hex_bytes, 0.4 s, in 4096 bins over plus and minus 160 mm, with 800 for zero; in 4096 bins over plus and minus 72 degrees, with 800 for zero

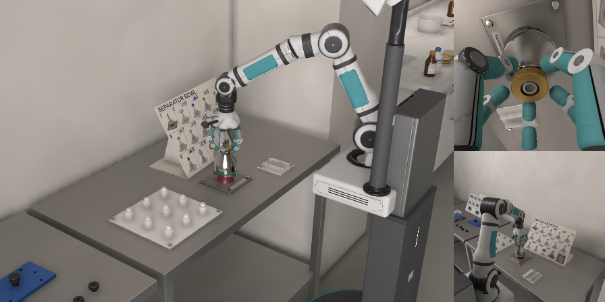R 4 991 2060, 0 100 0, 25 0 97, 51, tips 0 -33 147, 32 -10 146, 20 27 147, -20 27 147, -32 -10 147. Base. Camera 2007, 0 44 90, 100 -1 0

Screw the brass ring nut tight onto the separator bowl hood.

7FE7F98008008032F3ADE800800800800800800800800800800800800800800800800800800
